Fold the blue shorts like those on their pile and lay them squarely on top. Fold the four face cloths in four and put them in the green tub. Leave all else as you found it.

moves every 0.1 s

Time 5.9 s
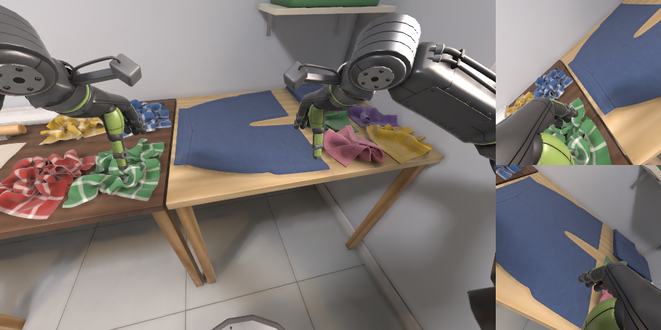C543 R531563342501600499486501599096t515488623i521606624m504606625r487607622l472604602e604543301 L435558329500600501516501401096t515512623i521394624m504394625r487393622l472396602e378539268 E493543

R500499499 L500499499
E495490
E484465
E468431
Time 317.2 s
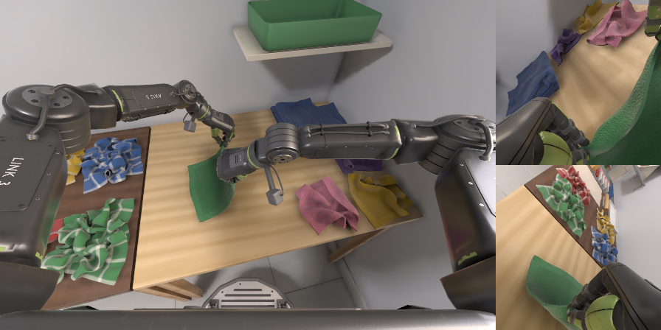C552 R488614326498595531400500494000t515540626i520551626m503552626r487547622l472549609e586557307 L475624373496600505401497485000t514464625i520449626m503451625r488453622l472451609e419547309 E500552

R518515503 L519514503500500498500
R518515503e514503492 L519514502
R517514503 L519514502501500498500
R517514503 L518512503
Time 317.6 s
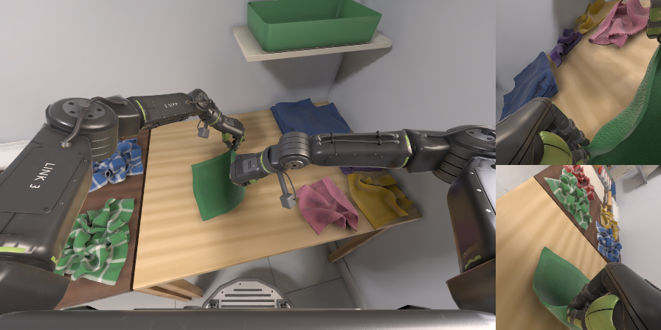C552 R495621328498595531400500494000t515540626i520551626m503552626r487547622l472549609e592559304 L483631375499600505401499485000t514464625i520449626m503451625r488453622l472451609e427554311 E500552

R514512502 L514511502501500499500
R510508501 L510507500
L505503499
R501500499 L501500499
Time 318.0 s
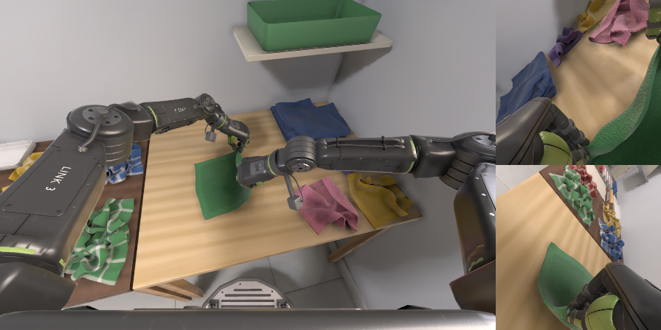C552 R499625329498595530400500494000t515540626i520551626m503552626r487547622l472549609e595561301 L487634376499600506401500485000t514464625i520449626m503451625r488453622l472451609e431558311 E500552

hold
hold
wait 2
R499499499
R498499499 L498498499
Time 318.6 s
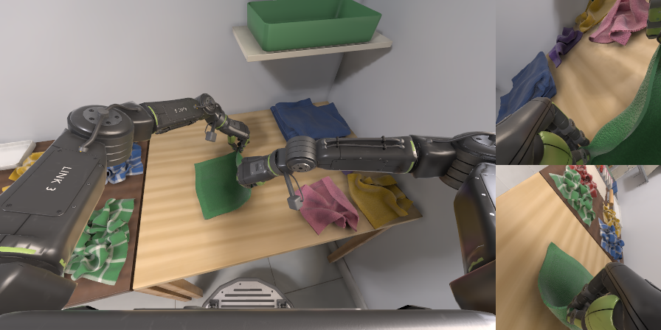C552 R499625329498595531400500494000t515540626i520551626m503552626r487547622l472549609e596561301 L487634376499600506401500485000t514464625i520449626m503451625r488453622l472451609e431558311 E500552

hold
hold
hold
R496499497501500499500 L496499497
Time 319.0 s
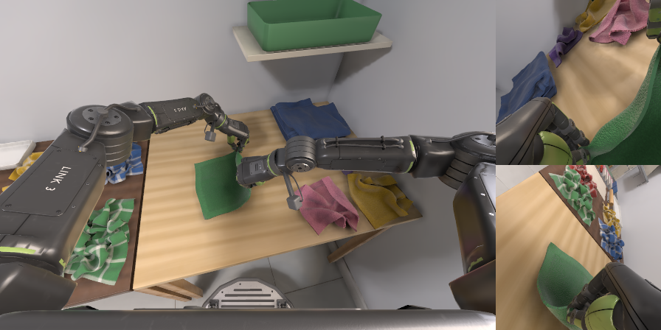C552 R498625329498595531400500494000t515540626i520551626m503552626r487547622l472549609e595561302 L486634376499600506401500485000t514464625i520449626m503451625r488453622l472451609e431558311 E500552

R490500496501501498500 L491499496
R484500494500501496500 L486499496500499500500
R481501493500501495500 L482500495500498500500
R480502493500500495500 L481500494500498500500
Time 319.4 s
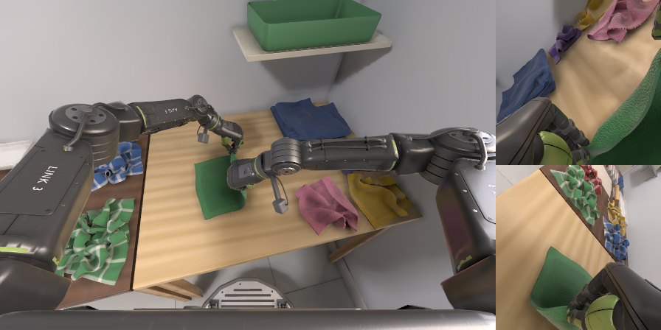C552 R492625326504595531400506495000t515540625i520551626m503552626r487547622l472549609e589562305 L480634375499600506401500483000t514464625i520449626m503451625r488453622l472451609e426556310 E500552

R480503493500500495500 L482500494500498500500
R481503493501501495500 L483500494
R481503492501501494500 L483501494500499500500
R482504492500501494500 L484501495499498500500
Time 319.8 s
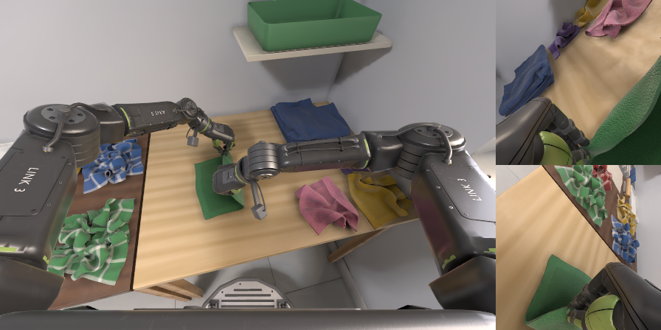C552 R484627323513594532401515496000t515541625i520551626m503552625r487547622l472549609e578563310 L473635372499600506402500481000t514463625i520449626m503451625r488453622l472451609e419555308 E500552

R482504493500501495500e471497509 L485501495
R482505493501500494500e471498508 L485501495500499500500
R482506493501501494500e470501506 L485503494500499500500
R483508492501501494500e470503504 L485504494500499500500
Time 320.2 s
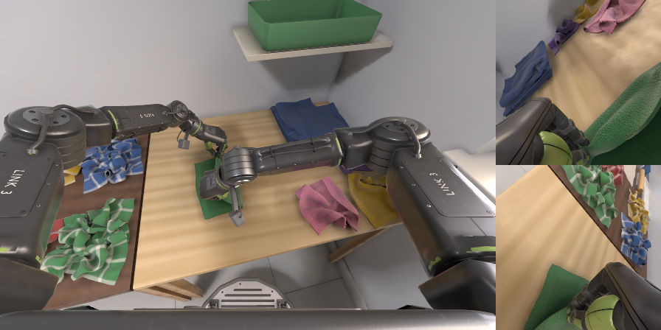C552 R476630321521592532403523497000t516541625i520551626m503552625r487547622l472549609e565563313 L466636370499600505402500479000t514463625i520449626m503451625r488453622l472451609e413555306 E500552

R483509492501501493500 L486504494500499500500
R484510492501501493500 L487504495500498500500
R484510492501501494500 L488505495
R485510493501501494500 L489505494
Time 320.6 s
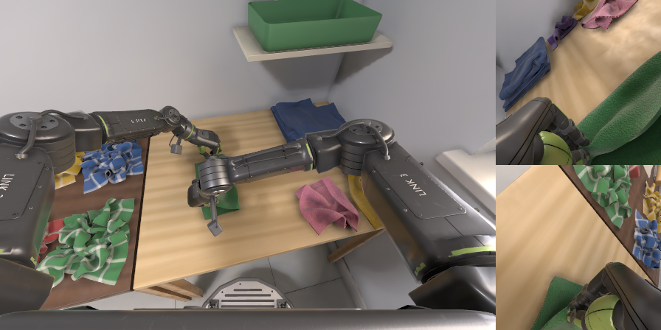C552 R470635318531589533406533499000t516541625i520551626m503552625r487547622l472549609e552565313 L460639369499600505403500477000t514463625i520449626m503451625r488453622l472451609e409556304 E500552

R487511494501501493500e474512496 L489505495
R488513494501501494500e476520493 L490506496
R488514494501501494500e478522491 L492506496500499500500
R491511496501501495500e482518492 L494504497
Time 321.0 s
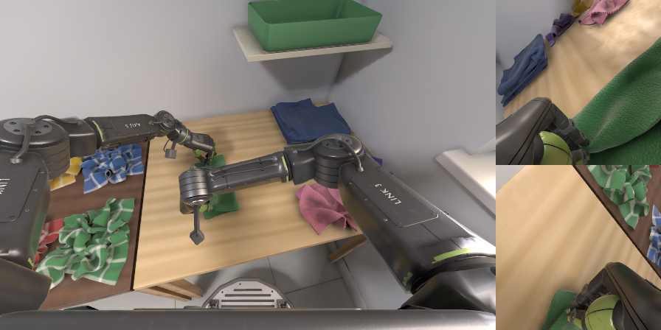C552 R464641315540585534410543501000t516541625i520551626m503552625r487547622l472549609e541572310 L456642367499600505403500477000t514463625i520449626m503451625r488453622l472451609e406558302 E500552

R494508497500500497500e487513494 L496503498
R498504498500500498500e494508496
Re497501499
R501499499 L501499499
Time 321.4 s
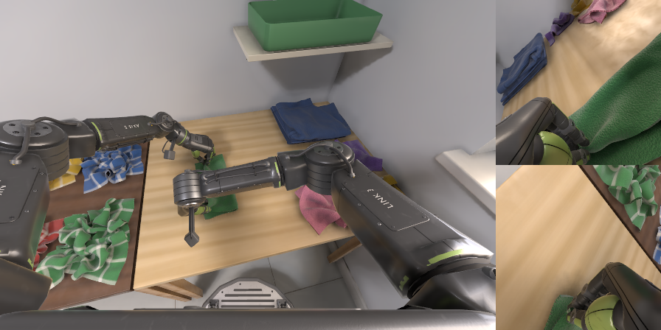C552 R463642315543584534411545501000t516541625i520551626m503552625r487547622l472549609e538575309 L455643367499600505403500477000t514463625i520449626m503451625r488453622l472451609e406558302 E500552

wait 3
R501499499
R502499499 L502499499
hold
hold
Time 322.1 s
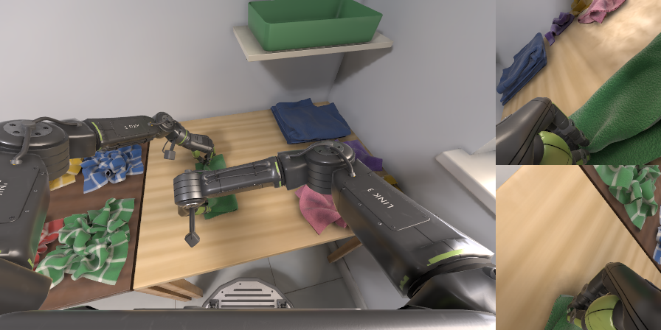C552 R464642315543584534411545501000t516541625i520551626m503552625r487547622l472549609e538575309 L455643367499600505403500477000t514463625i520449626m503451625r488453622l472451609e406558302 E500552

hold
R500499498e500505498 L502500499
Re500508497
R500500498 L503501500
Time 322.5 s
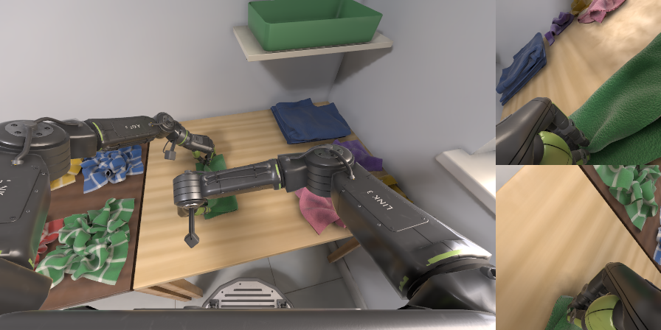C552 R463642315543584534411545501000t516541625i520551626m503552625r487547622l472549609e538576308 L456643367499600505403500477000t514463625i520449626m503451625r488453622l472451609e406558302 E500552

R500500498e500507497 L503501500
R499500497e500511495 L503501499
Re500509496 L502501499
L502500499
